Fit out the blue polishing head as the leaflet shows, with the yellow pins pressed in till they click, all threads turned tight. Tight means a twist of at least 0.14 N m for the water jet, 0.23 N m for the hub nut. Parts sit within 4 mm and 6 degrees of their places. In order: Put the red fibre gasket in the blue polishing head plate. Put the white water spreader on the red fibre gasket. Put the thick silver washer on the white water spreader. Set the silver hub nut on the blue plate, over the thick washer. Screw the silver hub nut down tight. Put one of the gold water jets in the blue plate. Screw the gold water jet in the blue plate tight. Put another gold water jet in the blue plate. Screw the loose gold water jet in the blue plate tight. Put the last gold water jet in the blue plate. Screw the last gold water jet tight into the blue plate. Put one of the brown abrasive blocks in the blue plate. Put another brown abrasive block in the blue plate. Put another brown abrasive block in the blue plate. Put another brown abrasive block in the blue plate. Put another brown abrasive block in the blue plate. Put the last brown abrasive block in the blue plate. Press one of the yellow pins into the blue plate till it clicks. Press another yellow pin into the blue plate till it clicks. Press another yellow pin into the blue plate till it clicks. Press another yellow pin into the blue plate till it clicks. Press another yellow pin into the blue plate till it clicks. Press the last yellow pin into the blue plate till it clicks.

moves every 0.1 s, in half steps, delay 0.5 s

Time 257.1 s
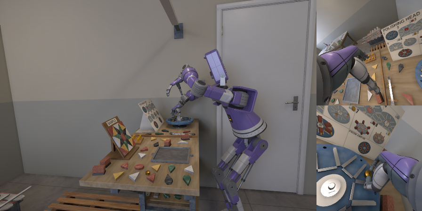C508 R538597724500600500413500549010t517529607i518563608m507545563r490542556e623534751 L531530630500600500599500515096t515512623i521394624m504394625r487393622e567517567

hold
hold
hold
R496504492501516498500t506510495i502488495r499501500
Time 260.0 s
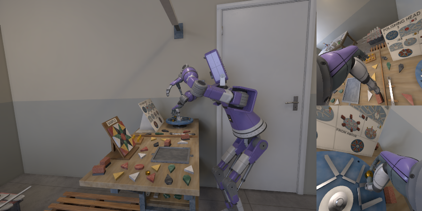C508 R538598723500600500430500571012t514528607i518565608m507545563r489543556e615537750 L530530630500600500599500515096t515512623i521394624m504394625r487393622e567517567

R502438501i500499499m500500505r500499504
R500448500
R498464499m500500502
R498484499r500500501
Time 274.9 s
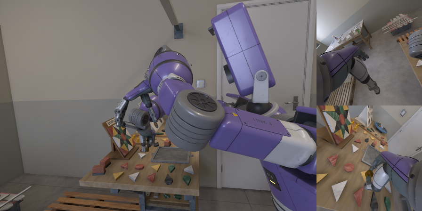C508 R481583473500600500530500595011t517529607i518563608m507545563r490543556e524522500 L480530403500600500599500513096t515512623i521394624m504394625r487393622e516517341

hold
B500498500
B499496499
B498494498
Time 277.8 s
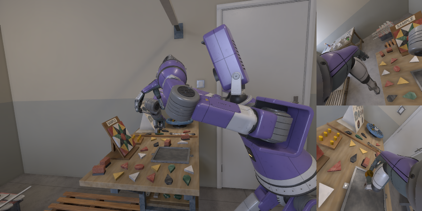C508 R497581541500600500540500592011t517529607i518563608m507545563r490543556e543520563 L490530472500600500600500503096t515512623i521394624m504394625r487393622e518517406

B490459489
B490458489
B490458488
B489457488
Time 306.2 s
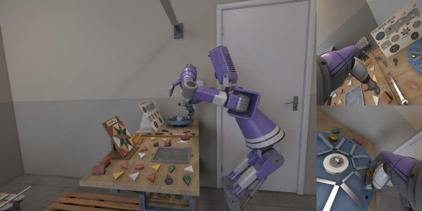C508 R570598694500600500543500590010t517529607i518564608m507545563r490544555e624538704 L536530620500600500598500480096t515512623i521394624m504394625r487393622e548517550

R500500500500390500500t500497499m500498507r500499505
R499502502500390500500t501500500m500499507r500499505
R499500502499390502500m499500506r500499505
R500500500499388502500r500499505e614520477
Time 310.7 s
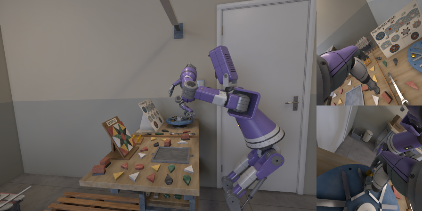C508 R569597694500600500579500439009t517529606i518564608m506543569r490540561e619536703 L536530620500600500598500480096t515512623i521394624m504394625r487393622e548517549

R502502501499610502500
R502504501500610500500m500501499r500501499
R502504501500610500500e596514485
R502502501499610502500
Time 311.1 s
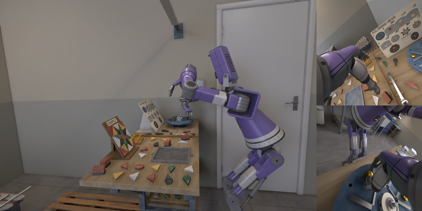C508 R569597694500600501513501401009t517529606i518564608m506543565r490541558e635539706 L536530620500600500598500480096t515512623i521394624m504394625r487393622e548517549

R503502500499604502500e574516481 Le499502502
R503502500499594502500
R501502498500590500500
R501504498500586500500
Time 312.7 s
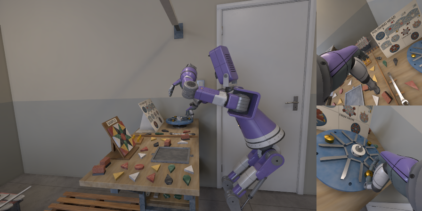C508 R570597695500600499467501594010t517529606i518564608m506544563r490542556e643540706 L536530620500600500598500480096t515512623i521394624m504394625r487393622e548517550

hold
R499502502501498498500t502507497i501490495m500501500r500501500
Rt500502499i500496498m500501500r500501500
R499502502500498500500t500499500i500501500m500499500r500499500
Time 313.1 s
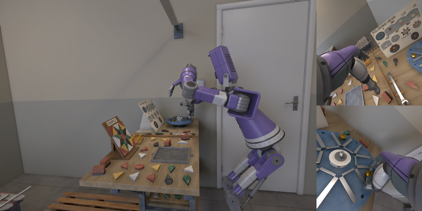C508 R570597694499600500534501594010t517530606i518564608m506544563r490542556e627538705 L536530620500600500598500480096t515512623i521394624m504394625r487393622e548517550

R499502502500490500500t500498500m500499500r500499500
R500502503500456500500t500498500i501502500
R500502503498418499500t500497500i500502500
R502500501500398500500t499495500i499505499m500500502r500500502
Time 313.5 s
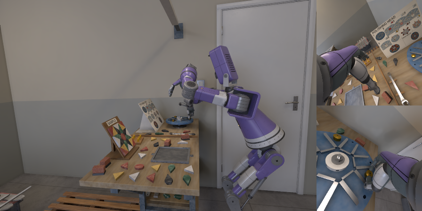C508 R570598694500600500535500594010t517529606i518564608m506545563r490543556e626538705 L536530620500600500598500480096t515512623i521394624m504394625r487393622e548517550

R499500502500392500500t499495500m500500506r500499505
R499498502500394500500t500498500m500499507r500499505
R499498502500392500500m500499507r500499506e613514482
R500500500500392503500t501501500m500500505r500499505
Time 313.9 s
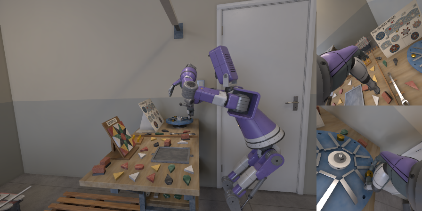C508 R570598695500600500515500599013t517527606i518566609m506544563r490542556e634539706 L536530620500600500598500480096t515512623i521394624m504394625r487393622e548517550

R498500499500394503500
R497498500499402502500m500501502r500500502
R496498502499406502500m500500501
R496498502499412502500
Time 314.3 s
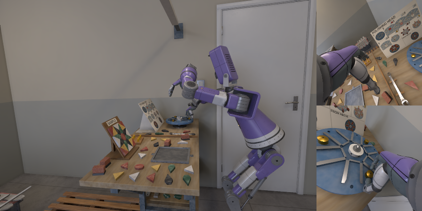C508 R570598695501600500444501583019t516523606i517570608m506543569r490541561e655541705 L536530620500600500598500480096t515512623i521394624m504394625r487393622e548517550

R497498500499412502500
R498498499499410502500
R498500499499406502500
R497500498499400502500
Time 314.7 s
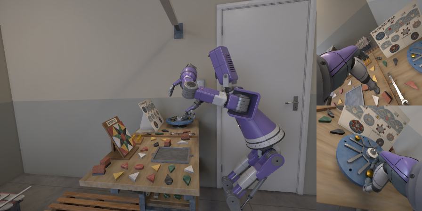C508 R570598695502600500403501523019t517523606i517570608m506544574r490540566e667541702 L536530620500600500598500480096t515512623i521394624m504394625r487393622e548517550

R497500498500398500500
R498498496500394500500
R500500497500394500500e407492510
R500500497500396500500
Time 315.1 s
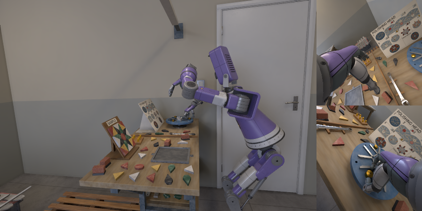C508 R569598695501600500408501460019t517523606i517570608m506543574r490540566e662541703 L536530620500600500598500480096t515512623i521394624m504394625r487393622e548517550

R500500497500396500500e406486498
R502504497501394498500
R501500498503394500500
R503500500503394500500e424492486
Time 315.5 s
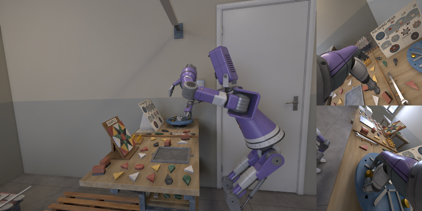C508 R569598695500600500460500408019t517523606i517570608m506543574r490540566e644540706 L536530620500600500598500480096t515512623i521394624m504394625r487393622e548517550

R503500500503392500500
R503500500503394500500e449488486
R503502500501394498500
R502500501501404498500
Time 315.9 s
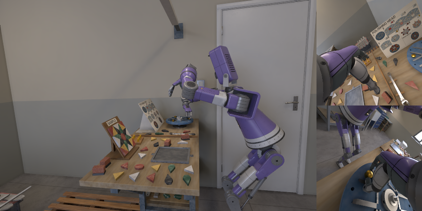C508 R569598694499600499534500406019t517523606i517570608m506543574r490540566e626539705 L536530620500600500598500480096t515512623i521394624m504394625r487393622e548517550

R500502500501442498500
R500500500
hold
hold
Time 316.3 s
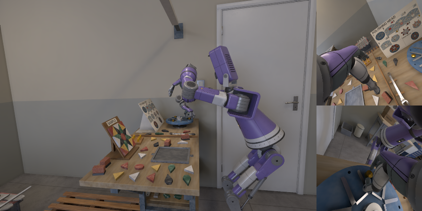C508 R570598694499600500590500456019t517523606i517570608m506543574r490540566e615536702 L536530620500600500598500480096t515512623i521394624m504394625r487393622e548517550

Rt500503500i500497500
Rt500505500i500495500
R500500500500502500500i500495500
Ri500495500
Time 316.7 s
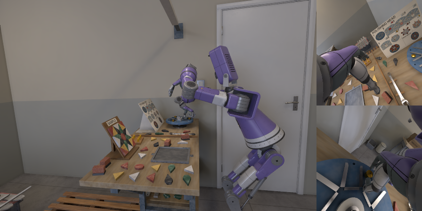C508 R570598694500600500600500490019t517523606i517570608m506543574r490540566e614536701 L536530620500600500598500480096t515512623i521394624m504394625r487393622e548517550

R500502500500502500500t500500501i500495500
R500502500500510500500t500497500i500499500
R500500500499546502500t501502499i501496498m500500499r500500499
R497500500500586503500t501507497i502492496m500500497r500500497e517502507
R497500500500610500500t501511496i502490495m500500497
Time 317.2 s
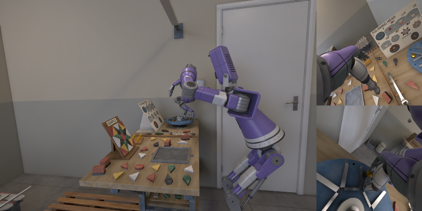C508 R570598694500600500599500489012t517527606i517566608m506543574r490540566e614536701 L536530620500600500598500480096t515512623i521394624m504394625r487393622e548517550

R497500500500612500500m500500497r500500497
R499500502500614500500t501511496i502488494m500500497r500500497e557504516
R499500502500614500500m500500497
R499502502500612500500m500500497r500500497
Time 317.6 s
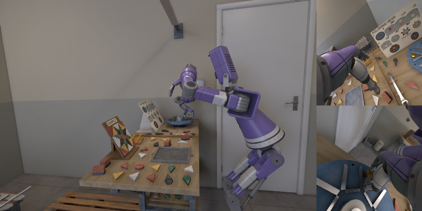C508 R570598694500600500595500468011t517527606i518563607m506543573r490540565e616537702 L536530620500600500598500480096t515512623i521394624m504394625r487393622e548517550

R500502503499612502500m500500497
R500502503499612502500i501487494m500500497r500501497
R502502501500614500500
R502502501500612500500m500501498r500501498e600512487
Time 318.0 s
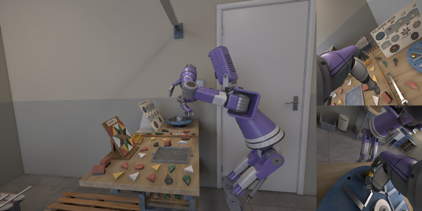C508 R569598694500600501542501409009t517529606i519564608m506543569r490541561e627538705 L536530621500600500598500480096t515512623i521394624m504394625r487393622e548517550

R502502501499612502500
R502502501499600502500e576514483 Le500498500
R502502501500594500500m500501499r500501499
R502502501500590500500
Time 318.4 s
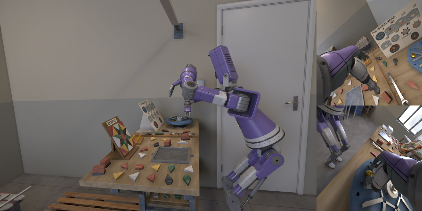C508 R569598695500600500463500407009t518529606i518564608m506543565r490541558e648540706 L536530620500600500598500480096t515512623i521394624m504394625r487393622e548517550

R503502500500588500500
R501502498500588500500
R501504498500590500500e490504503
R501502498500594500500
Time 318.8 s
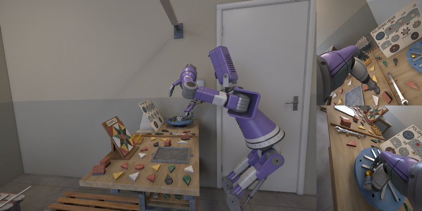C508 R569598695501600500409500459010t518530606i518564608m506544563r490542556e664542703 L536530620500600500598500480096t515512623i521394624m504394625r487393622e548517550

R501502498500602500500
R500502500500608500500
R501502498501610498500e390490520
R501502498501612498500
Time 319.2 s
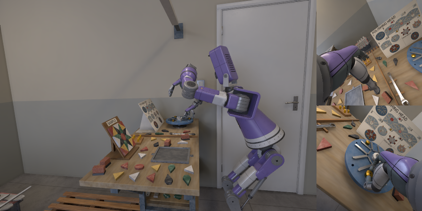C508 R570598695501600500402501521010t518530606i518564608m506545563r490543556e667541702 L536530620500600500598500480096t515512623i521394624m504394625r487393622e548517550

R501502498501614498500e373484506
R501502498500614497500
R500502500501586496500
R500502500501542496500
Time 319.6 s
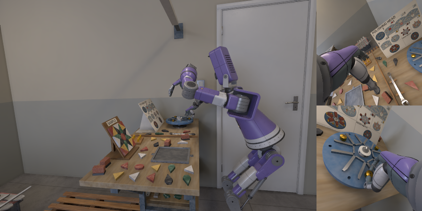C508 R570598695499600499442500581010t518530606i518564608m506545563r490543556e651541705 L536530620500600500598500480096t515512623i521394624m504394625r487393622e548517550

hold
hold
Rt502509496
Rt501504498i501494497
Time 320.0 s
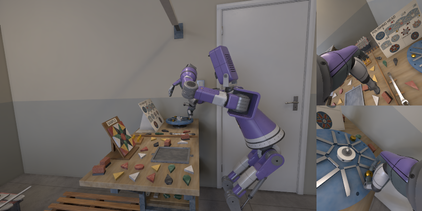C508 R570598695498600499509501600010t517529606i518564608m506545563r490543556e634539706 L536530620500600500598500480096t515512623i521394624m504394625r487393622e548517550

Rt500499500i500499500
R502502501501498498500i500501500
R502502501501490498500t500498500i500502500
R502502501498456499500t500497500i500503500
R502502501498418499500t499496501i499504500
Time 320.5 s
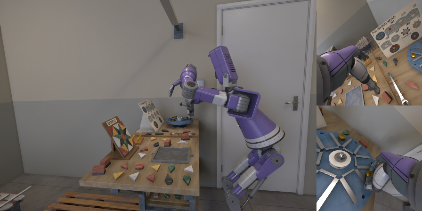C508 R570598695499600500527500596010t516529606i517564609m506545563r490543556e628539705 L536530620500600500598500480096t515512623i521394624m504394625r487393622e548517550

R502500501500396500500t499495501i499505500m500499505r500499504
R499498502500388500500t501498500i500503499m500499506r500499505
R497500500500390500500i500502499m500500506r500499505
R497500500499392502500m500500506r500499505
R499498502499392502500m500499505r500499505e592508477
